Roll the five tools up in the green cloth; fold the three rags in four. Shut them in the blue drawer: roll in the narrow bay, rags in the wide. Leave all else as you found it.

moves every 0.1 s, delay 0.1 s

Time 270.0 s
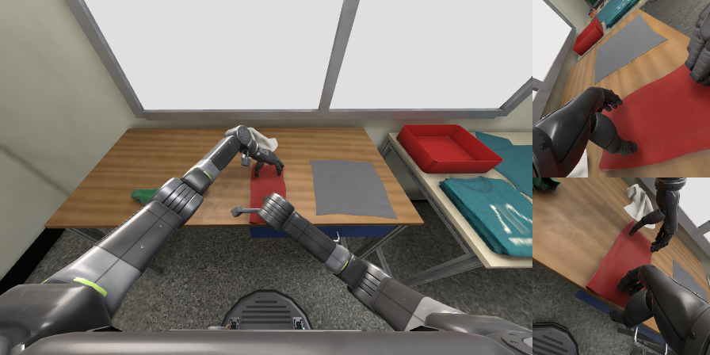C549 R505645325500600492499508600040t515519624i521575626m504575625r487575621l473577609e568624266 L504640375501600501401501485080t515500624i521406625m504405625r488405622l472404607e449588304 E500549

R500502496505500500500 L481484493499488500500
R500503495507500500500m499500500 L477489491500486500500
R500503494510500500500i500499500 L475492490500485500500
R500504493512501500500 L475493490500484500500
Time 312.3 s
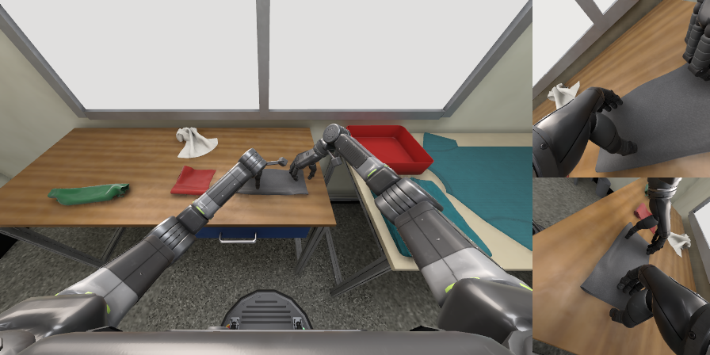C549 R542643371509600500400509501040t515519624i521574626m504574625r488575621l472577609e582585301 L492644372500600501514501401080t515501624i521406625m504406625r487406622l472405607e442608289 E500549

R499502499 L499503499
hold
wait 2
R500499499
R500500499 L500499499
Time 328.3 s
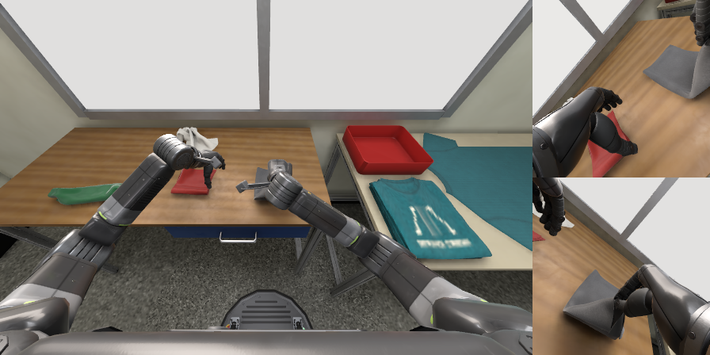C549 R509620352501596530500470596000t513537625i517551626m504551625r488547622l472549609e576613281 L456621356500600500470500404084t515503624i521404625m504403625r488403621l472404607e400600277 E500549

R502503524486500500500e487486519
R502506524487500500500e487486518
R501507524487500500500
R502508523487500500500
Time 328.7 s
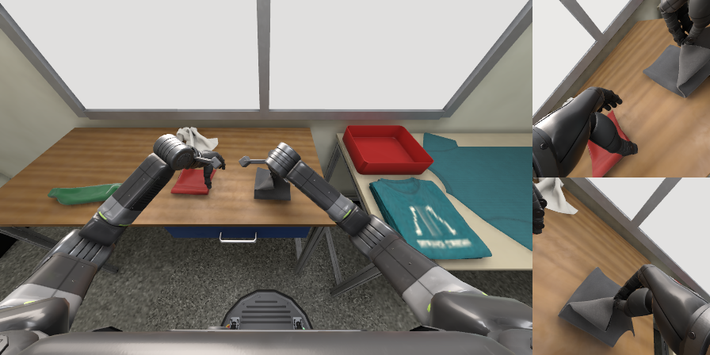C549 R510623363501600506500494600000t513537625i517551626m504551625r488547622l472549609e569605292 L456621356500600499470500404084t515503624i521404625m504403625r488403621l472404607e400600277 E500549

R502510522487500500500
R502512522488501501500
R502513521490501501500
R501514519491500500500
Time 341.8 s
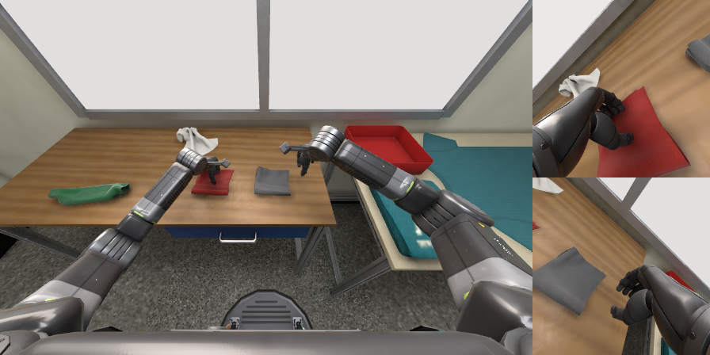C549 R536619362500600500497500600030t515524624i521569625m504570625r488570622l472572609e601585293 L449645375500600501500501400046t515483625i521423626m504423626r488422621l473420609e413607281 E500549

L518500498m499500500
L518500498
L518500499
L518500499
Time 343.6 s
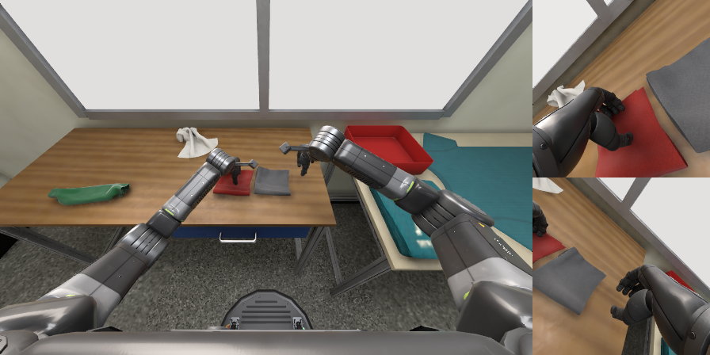C549 R536619362500600499497501600030t515524624i521569625m504570625r488570622l472572609e601585293 L470645375500600502499502400046t515484624i521423626m504422625r488422621l473420609e426609285 E500549

R509498495500494500500 L499487499t501483497i500510498m500504499
R513497494499492500500 L499480499t501478495i500512497m500507498r500504500l500504500
R516497493499490500500 L500475497500501500500t499505501i500497500m500502500r500498500l500498500
R511497495499492500500 L500482497l500497500
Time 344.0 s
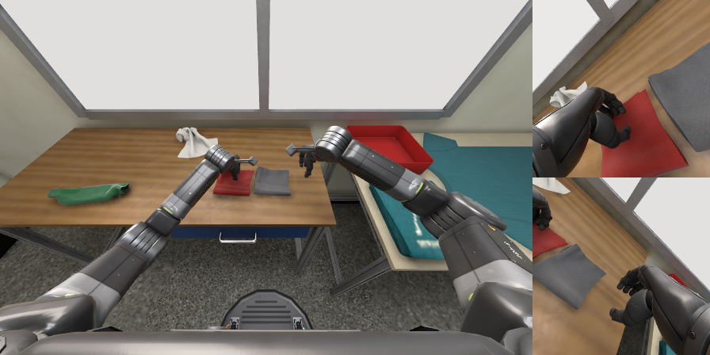C549 R540618361500600498487502599040t515520624i521574625m504575625r488574622l473577609e607583289 L470639374500600501499501400020t516465621i521434623m504427624r488429621l472427609e425607286 E500549

hold
R500499499
R499499499
hold
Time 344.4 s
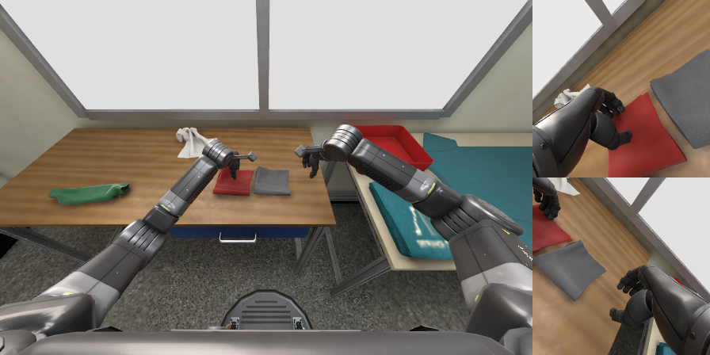C549 R542618360500600498482502598040t515520624i521574625m504575625r488574622l473577609e608583288 L470636374500600501499501400039t515480624i521426625m504426625r488426621l472424609e424607287 E500549

B502502502
B507508506
B513516511
B518523516
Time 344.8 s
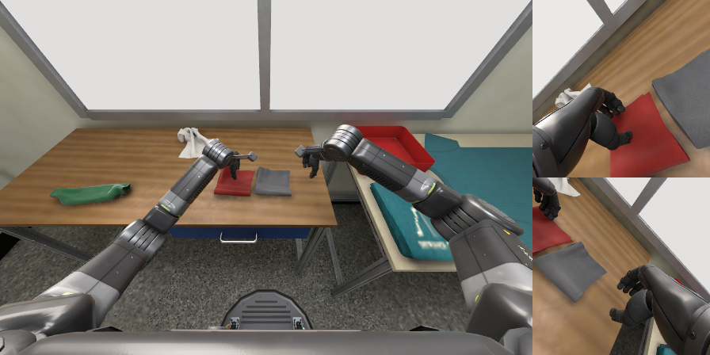C549 R542618360500600498482502598040t515520624i521574625m504575625r488574622l473577609e606583289 L470636374499600501499501400039t515480624i521426625m504426625r488426621l472424609e423607288 E500549

B524530521
B529536525
B533541529
R500499500 B536545533
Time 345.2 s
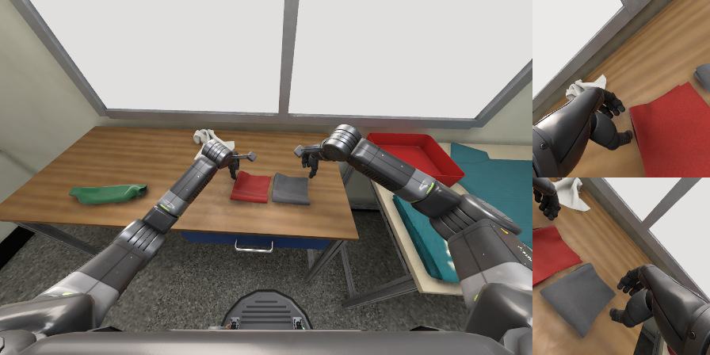C549 R541618360500600498482502598040t515520624i521574625m504575625r488574622l473577609e607583289 L469636374500600501499501400039t515480624i521426625m504426625r488426621l472424609e424607287 E500549

B538549535
B541552537
B542554538
B542554538
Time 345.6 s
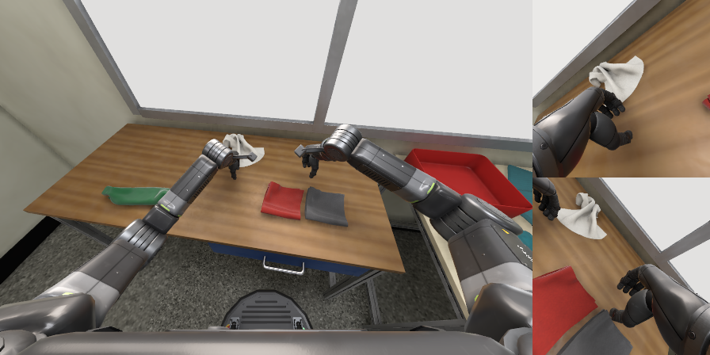C549 R542618360500600498482502598040t515520624i521574625m504575625r488574622l473577609e606583289 L470636374499600501499501400039t515480624i521426625m504426625r488426621l472424609e424607287 E500549

B541553538
B540551537
B538548534
B535545531
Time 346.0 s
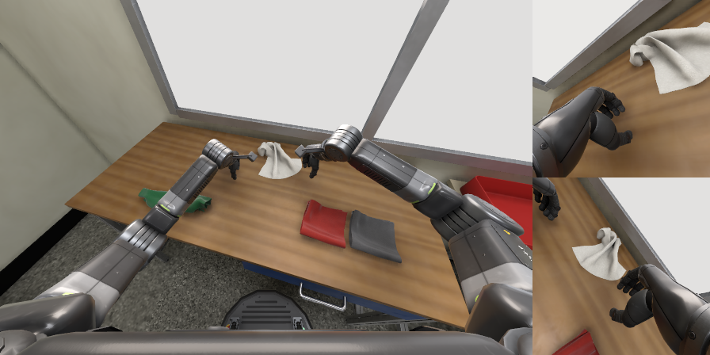C550 R542618359500600498482502598040t515520624i521574625m504575625r488574622l473577609e605583291 L470637374500600501499501400039t515480624i521426625m504426625r488426621l472424609e422607287 E500549

B532540528
B527534525
B522528520
B517521515
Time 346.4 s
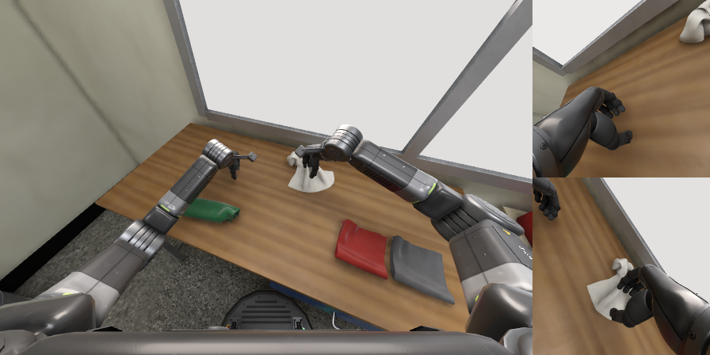C550 R542618359500600498482502598040t515520624i521574625m504575625r488574622l473577609e609583287 L470637373500600501499501400039t515480624i521426625m504426625r488426621l472424609e425607286 E500549

B512514510
B506506505
hold
hold
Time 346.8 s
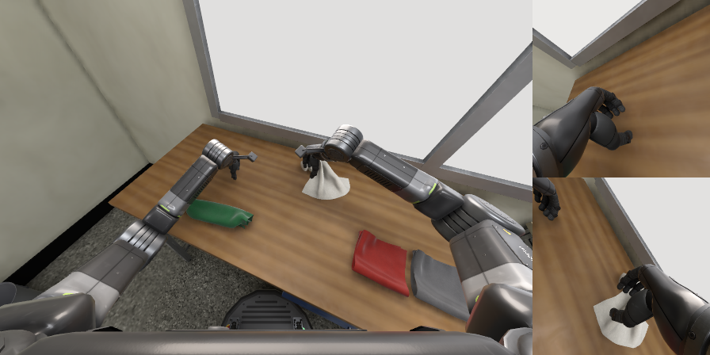C550 R543618359500600498482502598040t515520624i521574625m504575625r488574622l473577609e609583287 L471637373500600501499501400039t515480624i521426625m504426625r488426621l472424609e426607286 E500549

hold
hold
hold
hold
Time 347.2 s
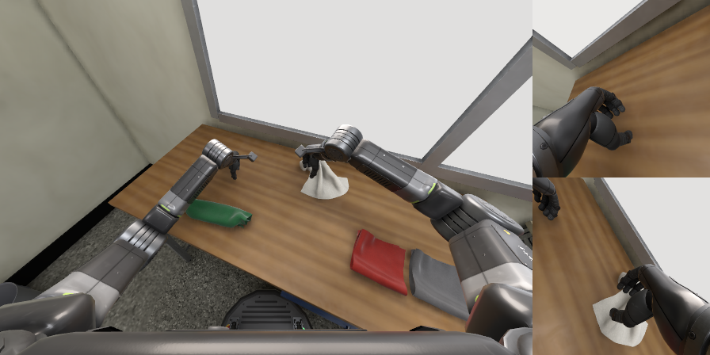C549 R542618360500600498482502598040t515520624i521574625m504575625r488574622l473577609e607583288 L470636374500600501499501400039t515480624i521426625m504426625r488426621l472424609e424607287 E500549

hold
hold
hold
hold
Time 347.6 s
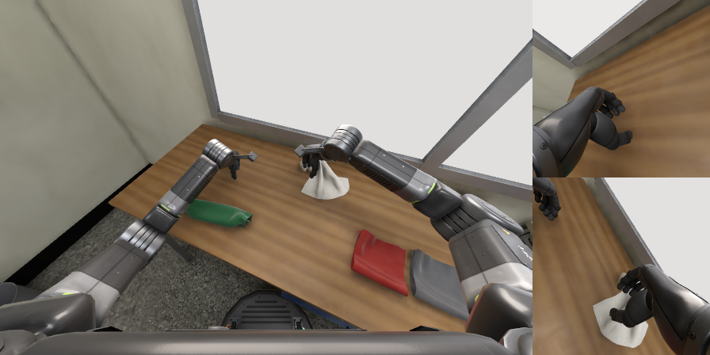C549 R542618360500600498482502598040t515520624i521574625m504575625r488574622l473577609e608583288 L470636374500600501499501400039t515480624i521426625m504426625r488426621l472424609e425607287 E500549

R502500500500498500500 L504499498500501500500
R506500500500496500500 L509498497500502500500
R511501501500493500500 L515497495499503500500
R514502501500491500500 L520497494499503500500
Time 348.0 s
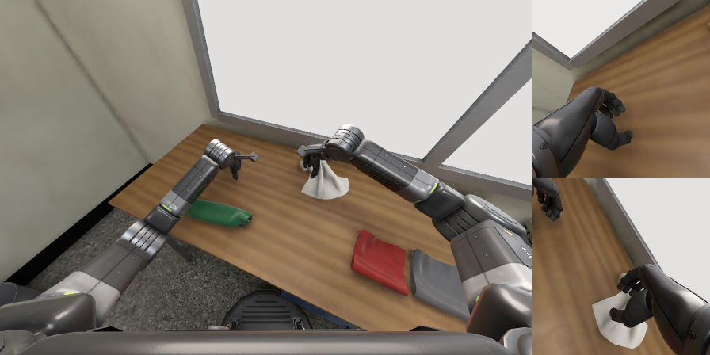C549 R543618360500600498479502598040t515520624i521574625m504575625r488574622l473577609e609583287 L472636374500600501497501400039t515480624i521426625m504426625r488426621l472424609e426607287 E500549

R517502502500489499500 L526497493499504500500
R520503502500486499500 L529496492499506500500
R521503502500485500500 L531496491499506500500
R521503502499486500500 L531496491498506500500
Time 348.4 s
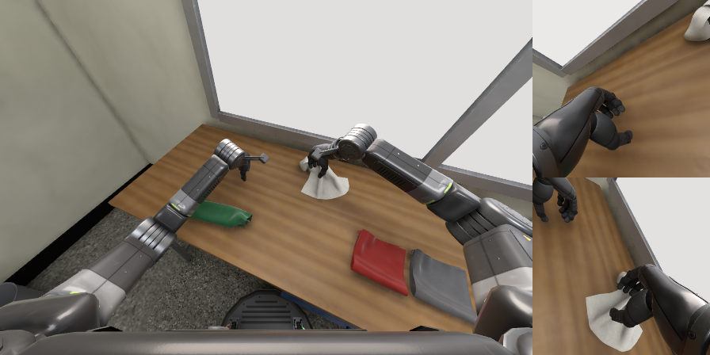C549 R552620361502600497461503592040t515520624i521574625m504575625r488574622l473577609e615580283 L484635371499600499490499401039t515480624i521426625m504426625r488426621l472424609e432607289 E500549

R521503503499486499500 L532496491498506500500
R521503503500485499500 L531496491498506500500
R521503503500485500500 L530497491499505500500
R521503502499485500500 L531496491499506500500
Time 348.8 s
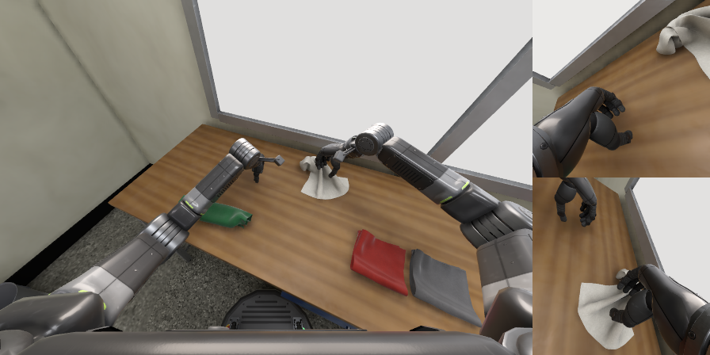C549 R560622363503600497444504583040t515520624i521574625m504575625r488574622l473577609e617579281 L496634367499600496482496402039t515480624i521426625m504426625r488426621l472424609e438606291 E500549

R521503502499486499500 L531496491499506500500
R521503502500486499500 L531496491498506500500
R520504502500485499500 L530498491498506500500
R520504502500485499500 L531499491499506500500e517493505
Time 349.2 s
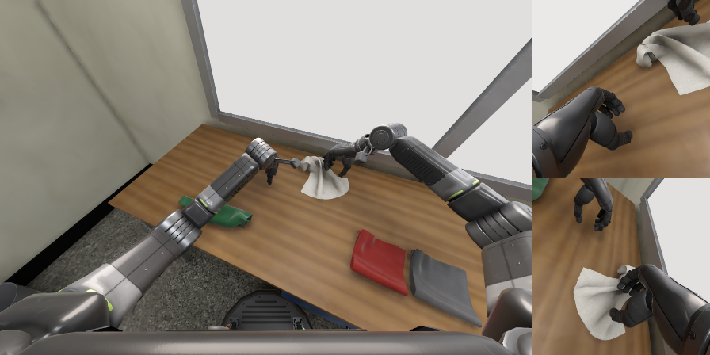C549 R569623364504600497428505569040t515520624i521574625m504575625r488574622l473577609e617578280 L509633364498600494474494404039t515480624i521426625m504426625r488426621l472424609e447605292 E500549

R520504503500485499500 L530501491500506500500e512489508
R520504503499486499500 L530502491500507500500e509485511
R519507503499486499500 L530504491499507500500e509483512
R518510504500486499500 L530505491499507499500e510482512
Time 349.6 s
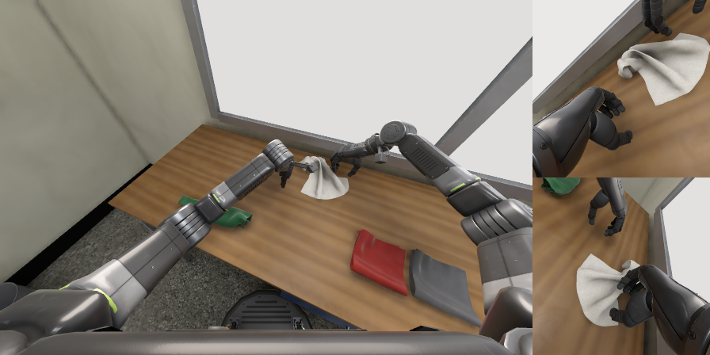C549 R578626366506600497415506552040t515520624i521574625m504575625r488574622l473577609e615578282 L523634360497600493465493407039t515480624i521426625m504426625r488426621l472424609e452601296 E500549

R518515504500487499500 L530505491500507499500e512482511
R516518504500488499500 L529505491500507500500e515482510
R513518504500489499500 L526505492500507500500e515484508
R511515504500491499500 L521503493500505500500e514486506
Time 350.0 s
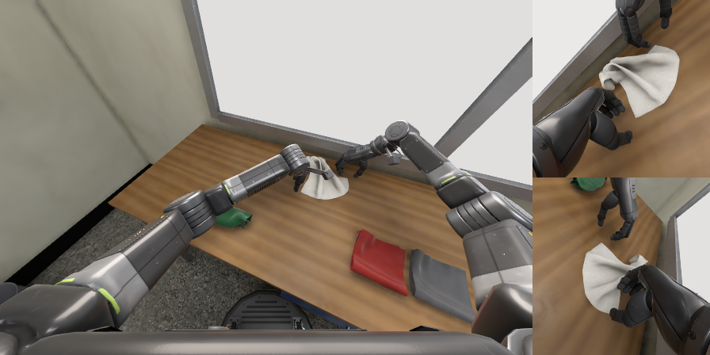C549 R586633368507600497406507534040t515520624i521574625m504575625r488574622l473577609e610578287 L536637357496600493455492411039t515480624i521426625m504426625r488426621l472424609e457593300 E500549

R508511503500494499500 L515501494500504499500e512489504
R505507501500496499500 L510501496500503499500e509493502
L505500498e506496501
R500500499 L501499498
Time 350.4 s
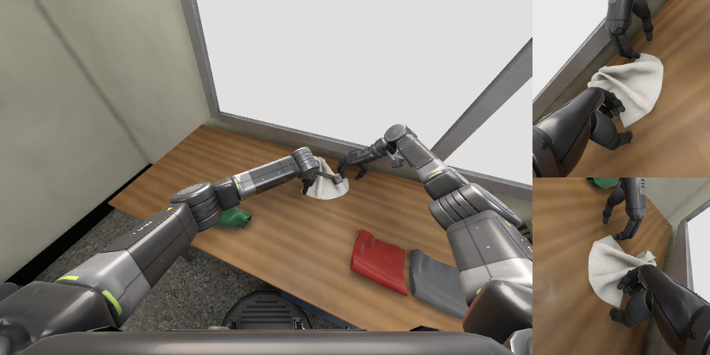C549 R590638369508600498403508524040t515520624i521574625m504575625r488574622l473577609e605578292 L544639355496600493449491414039t515480624i521426625m504426625r488426621l472424609e461588302 E500549

hold
hold
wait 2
R498498498 L498499499
R497498498
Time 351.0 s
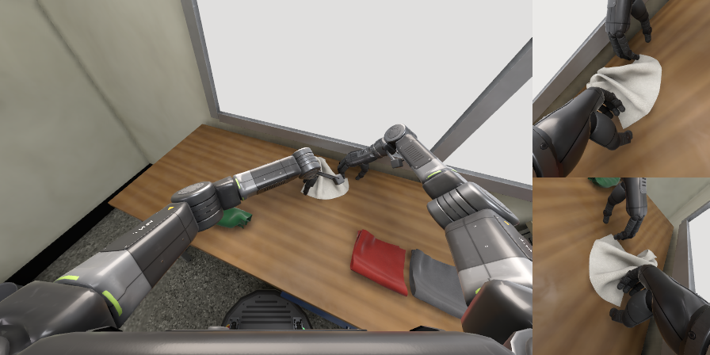C549 R591639369508600498403508524040t515520624i521574625m504575625r488574622l473577609e605578292 L544639354496600493449492414039t515480624i521426625m504426625r488426621l472424609e462588302 E500549

L498499499
hold
hold
hold
R499501499 L500502499
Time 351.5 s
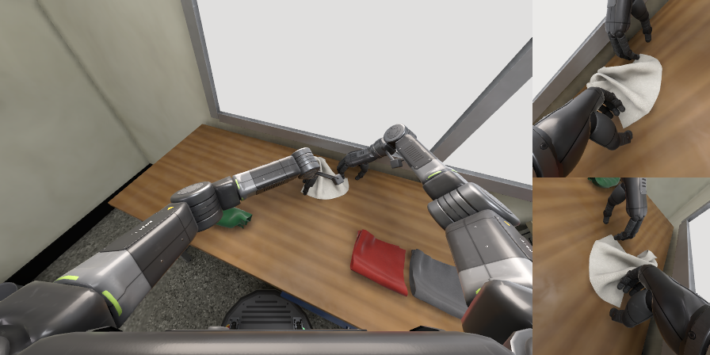C549 R590639369508600498403508524040t515520624i521574625m504575625r488574622l473577609e605578292 L544639355496600493449492414039t515480624i521426625m504426625r488426621l472424609e461588302 E500549

R500504498500499499500 L500505500e504496502
R501508498 L501508501499499500500e505494502
R501511498500499500500 L501509502e507495501
R500509498500499500500 L502509500e507497500
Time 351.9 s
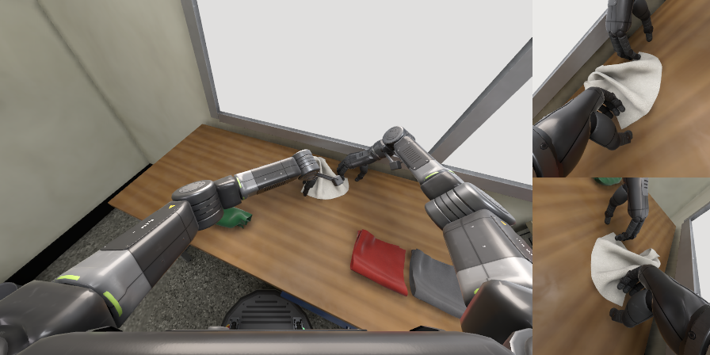C549 R591642369509600498403509523040t515520624i521574625m504575625r488574622l473577609e604579293 L544642355496600492450491414039t515480624i521426625m504426625r488426621l472424609e462587303 E500549

R500505498 L501505500e505497500
R500502499 L500502500e504498500
hold
hold
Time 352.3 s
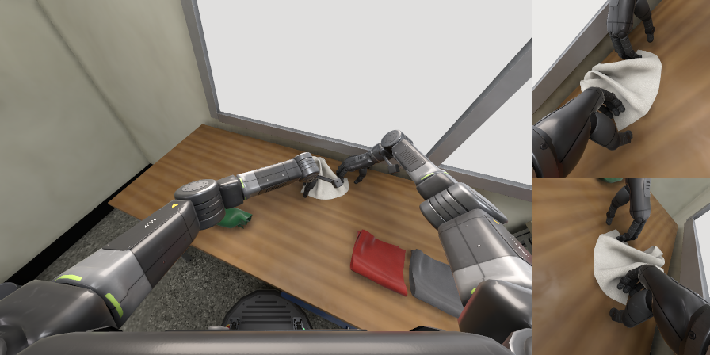C549 R591645369509600498403509522040t515520624i521574625m504575625r488574622l473577609e602580293 L545645356496600492450491414039t515480624i521426625m504426625r488426621l472424609e464586303 E500549

hold
R499499498
L499500498
R499500498 L499501498
R499500499
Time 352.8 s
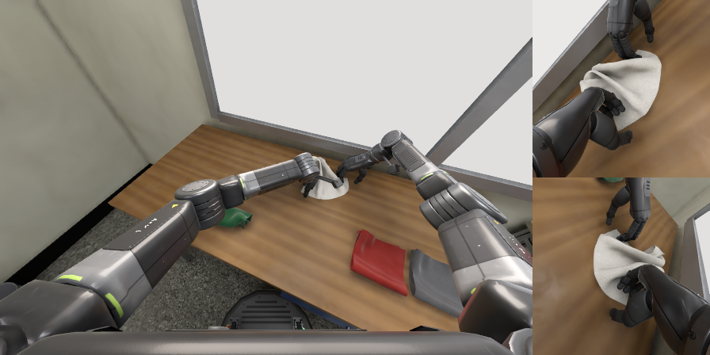C549 R591645369509600498403509522040t515520624i521574625m504575625r488574622l473577609e602580293 L545645355496600492450491414039t515480624i521426625m504426625r488426621l472424609e464587303 E500549

R499501499 L498500499
L498501499
R499501498 L499501499
L499501499
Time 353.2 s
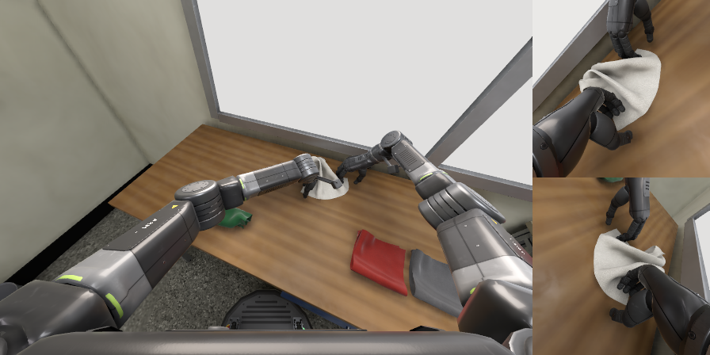C549 R591645369508600498403509522039t515520624i521574625m504574625r488574622l473577609e602580294 L545645356496600492450491414039t515480624i521426625m504426625r488426621l472424609e464587303 E500549

Ri500501500 Li500500501
Lm499499501
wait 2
L498502499500499501500i501499500
Li501498500m500498500
R499500497500501499500i500502501 L497501498
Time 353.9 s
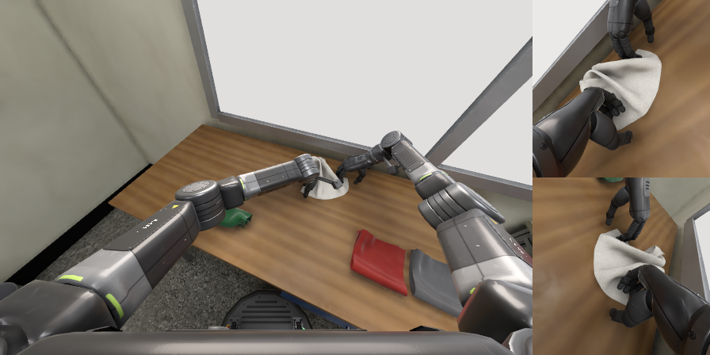C549 R591645369508600498403508522039t515519624i521574625m504574625r488574622l473577609e601580294 L545645356496600493450492414039t515480624i521427625m504426625r488426621l472424609e464587303 E500549

R499500495500503499500m500501501 L496501497
R499501492500505500500 L495501497m500499501
R499501490499507500500 L493501496
R498501488499509499500 L491501495
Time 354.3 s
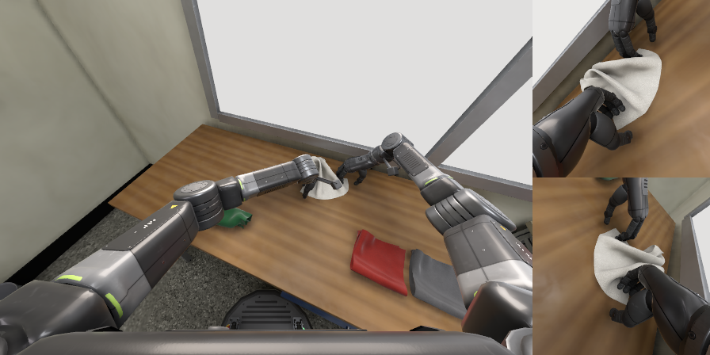C549 R591645367508600498405508529040t515519624i521575626m504574626r488574622l473577609e606582289 L544645355496600493450492414041t515480624i522425625m504425625r488426621l472424609e462587303 E500549

R498501486499511499500i500501500 L490501494499499501500
R497501485500511499500m501501500 L490501494i499500500
R497501485500511500500 L490501494500499500500i499501500
R497501485499511500500i501500499 L489501494500499500500m500501500
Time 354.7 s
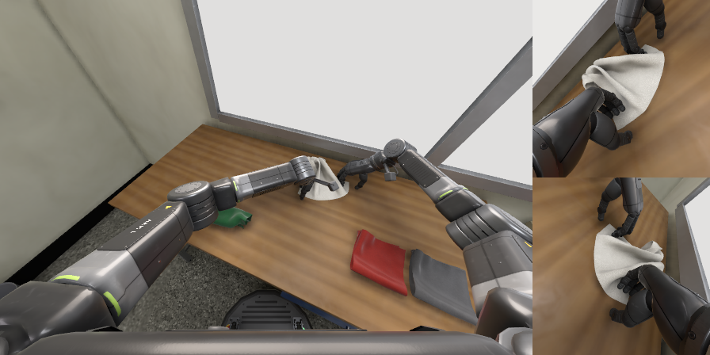C549 R590645363509600497410509542041t515519624i521575626m504575625r488574622l473577609e613583282 L541645353495600492451491413041t515480624i521425625m504425626r488426621l472424609e459588303 E500549

R497501485499512500500 L489500494
R496501485500512500500 L489501494
R496500485500512500500i500499500 L490501494
R496500485499511500500m500501501 L490500494499499501500
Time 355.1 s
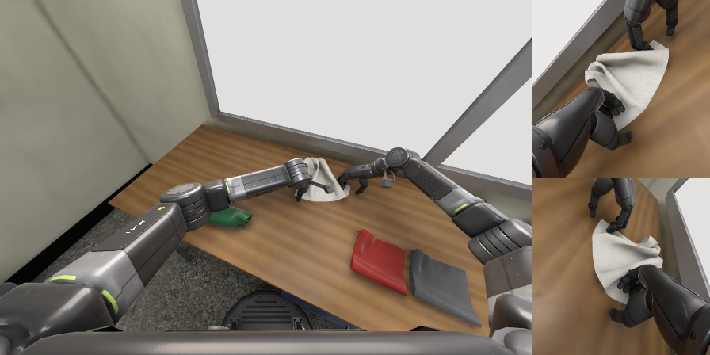C549 R589645357507600495418509557040t515519624i521575625m505575625r488574622l473577609e619584274 L537645351496600493452492413040t515480624i521425625m504426625r488426621l472424609e454590303 E500549

R496501485499511500500m499500501 L490500494
R496501485500512499500 L490501495
R496501485500512499500 L490501495i501501500
R495501485499511500500 L490500495500499500500
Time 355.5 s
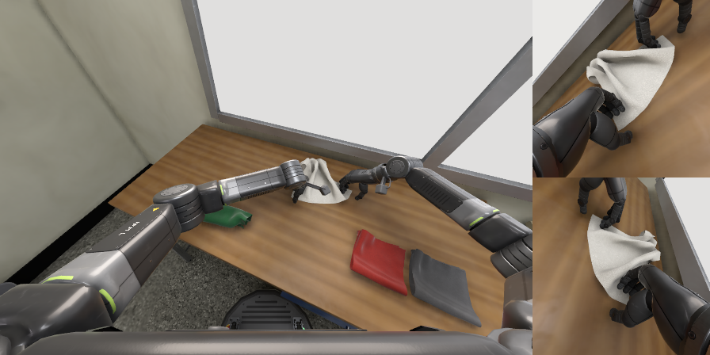C549 R587645352507600494429509570040t515519624i521574625m504574625r488574622l473577609e624583267 L534645350495600492453491412040t515480624i521425625m504426625r488426621l472424609e450590303 E500549

R495501485499511500500 L490500495
R494501485499511500500 L490501495
R494500485499511500500 L491500494
R494500485499511500500m501501500 L490500495
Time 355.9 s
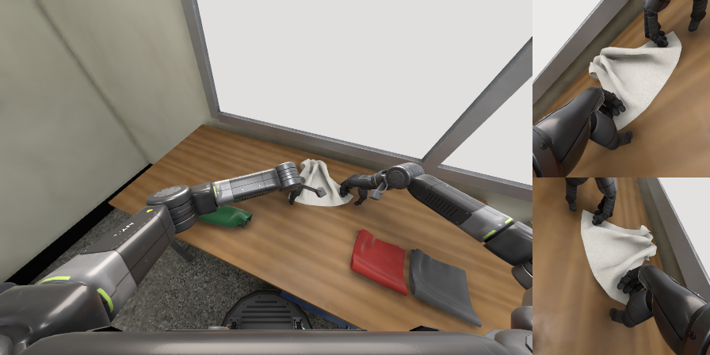C549 R585645345505600493443509582040t515519624i521574625m504574626r488574622l473577609e628580260 L529645348496600493453491412039t515480624i522426625m504426625r488426621l472424609e445592302 E500549

R495501485499512500500 L490501495i499500500
R494501485500512500500 L490500495499499500500
R494500485500511500500 L490500495
R493500486499511500500 L490500495
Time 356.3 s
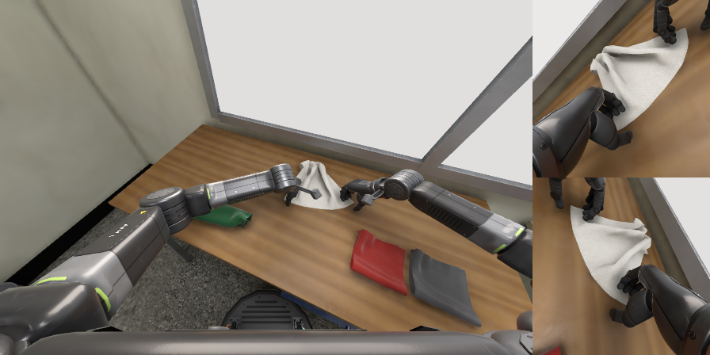C549 R583645340504600492456509589040t515519624i521574625m504574625r488574622l473577609e630579257 L526645346496600492454491412040t515480624i521426625m504426625r488426621l472424609e442592302 E500549

R493500486499511500500 L490501495
R493500486500511500500 L490500495500499500500
R493500486500511500500 L490500495m501500500
R493500486499512499500 L490501495
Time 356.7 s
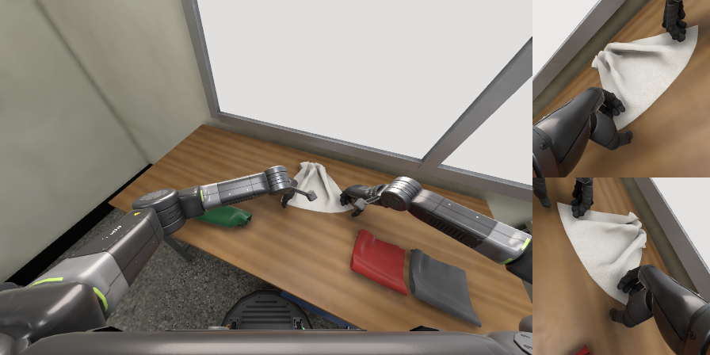C549 R580645334502600492473508596040t515519624i521574625m504575625r488574622l473577609e632579253 L522645344496600492455491411040t515480624i521426625m504426625r488426621l472424609e437593301 E500549

R493500486499512499500 L490500495
R492500486499511500500m499501501 L490500495
R492500486499511500500 L491500496500499500500m499500500
R493500487500511500500 L491500496
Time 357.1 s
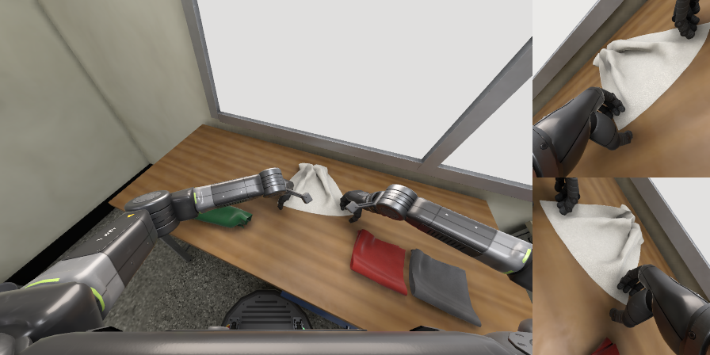C549 R578645329501600491488509599040t515519624i521574625m504575625r488574622l473577609e632580251 L519645343496600492455491411040t515480624i521426625m505426625r488426621l472424609e434594300 E500549

R493500487500511500500 L490500495
R492500486499511500500m500499500 L490500494499499501500i501500500
R491500487499511500500 L491500495
R491500487499512500500m501499500 L491500495500499500500
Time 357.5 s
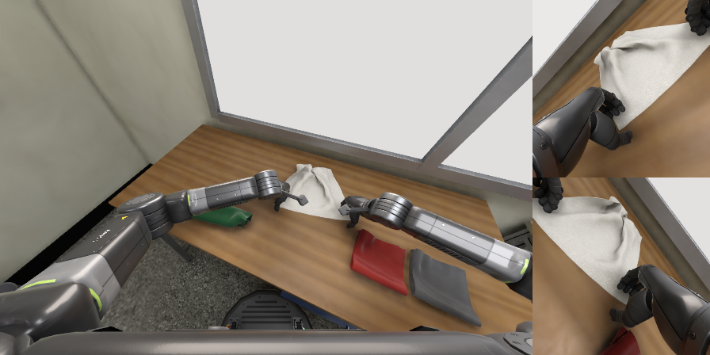C549 R575645324499600491504509600040t515519624i521574625m503575626r488574622l473577609e631581250 L515645341496600492456491411040t515480624i521426625m504426625r488426621l472424609e431594299 E500549

R491500487500512500500 L491500494
R491500487500511499500 L492500493
R491500488499511499500 L493500493i499501499m500499499
R490500487499510500500 L493500492
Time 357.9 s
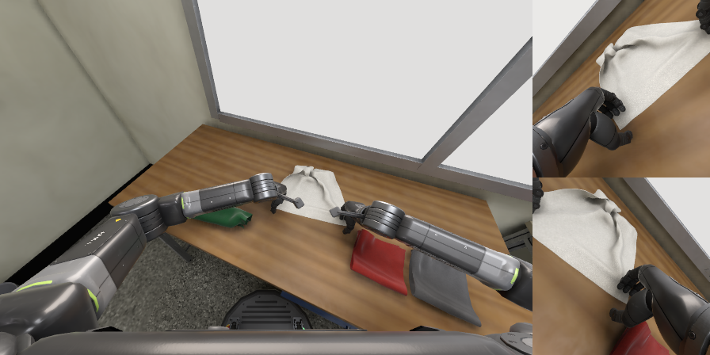C549 R572645319498600492521509597040t515519624i521574625m504575625r488574622l473577609e630585250 L512645338496600492457491410040t515480624i522425625m504426625r488426621l472424609e427595298 E500549

R489500486500509500500 L493500492m500499500
R488499484500508500500 L493500492m500500501
R488499485499507500500 L494500492i500500501
R489500487499504500500m499499500 L495500493
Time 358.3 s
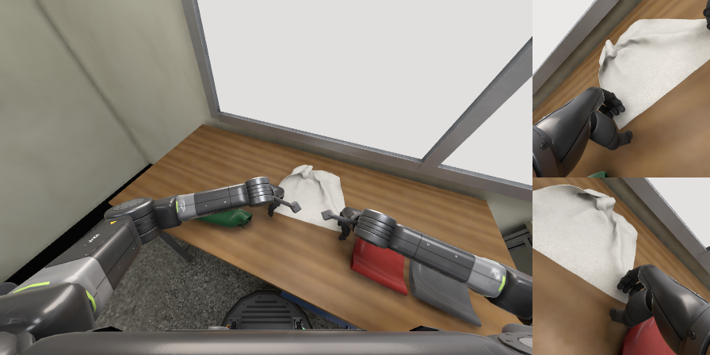C549 R567645313496600492534509594040t515519624i521574625m504575626r488574622l473577609e627590250 L510645335496600493457491410040t515480624i521426625m504425625r488426621l472424609e424596297 E500549

R491500489 L495500494
R494500491 L496501495m500501500
R495499494 L497501496
R497499497
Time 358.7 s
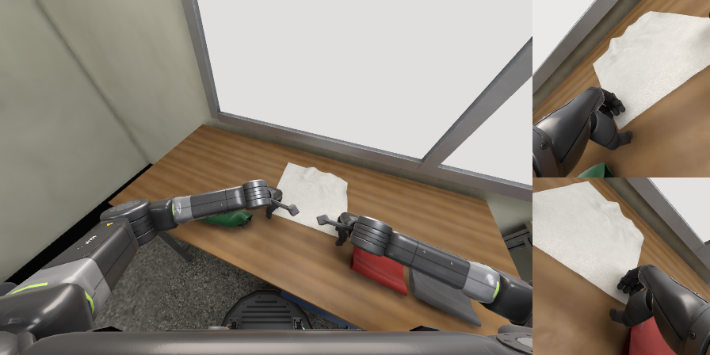C549 R564645309496600491536509593040t515519624i521574625m503574625r488574622l473577609e626593250 L508645333496600493457492410040t515480624i521426625m504425625r488426621l472424609e422596296 E500549

hold
R499500500m501500500
hold
Rm501501500 L499501500
R499499501m500501500 L499501501499499500500
R498499503 L498501502 B498501498
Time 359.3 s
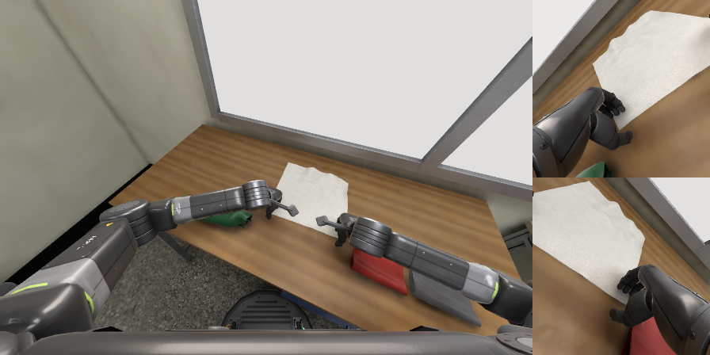C549 R564645308496600491536510593040t515519624i521574625m504574625r488574622l473577609e625594250 L508645333496600492457491410039t515480624i521426625m504426625r488426621l472424609e422596296 E500549

R498499505500499500500 L497501503 B497501496
R497499506 L495501503500499500500 B496501494
R497499508500499500500m500501500 L495501505500498500500i501499500 B495502493
R497499510500498500500 L496501506 B494503492
